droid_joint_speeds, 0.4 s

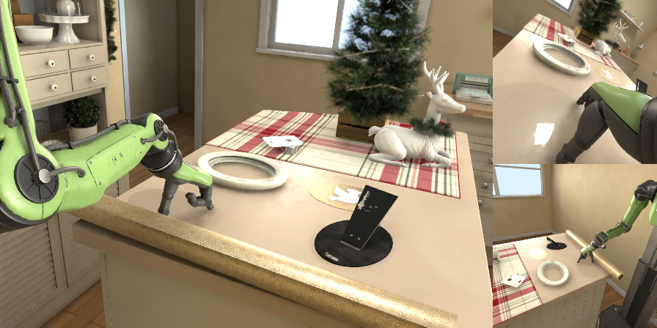R joints -23 25 115 -58 46, 363 -299 14, 4 6 -100, 88 -47 1, 70, tips 15 -12 123, 15 102 125, 6 44 74, -10 40 66. Torso joints 939. Camera -283 -699 443, 85 36 -39, 41 -91 5

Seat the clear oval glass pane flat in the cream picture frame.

[0.01, -0.01, -0.05, 0.04, -0.01, 0.26, 0.000, 0.000, 0.000, 0.000, 0.000, 0.000, 0.000, 0.000, 0.000, 0.000, 0.000, 0.000, 0.000]
